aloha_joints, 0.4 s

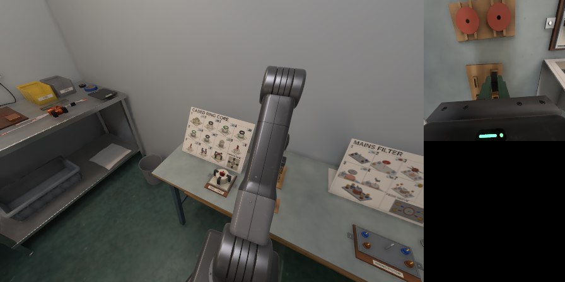R joints 1 54 87 0 39 6, 567 -77 76, 0 0 -100, 13 99 0, 13. Torso joints 538. Base. Camera -87 27 790, 72 25 -64, 32 -95 0
[0.024, 0.945, 1.514, 0.000, 0.683, 0.105, 0.12, 0.538, 0.000, 0.000, 0.000]

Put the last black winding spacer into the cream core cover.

[0.008, 0.888, 1.523, 0.000, 0.731, -0.154, 0.00, 0.538, 0.000, 0.000, 0.000]
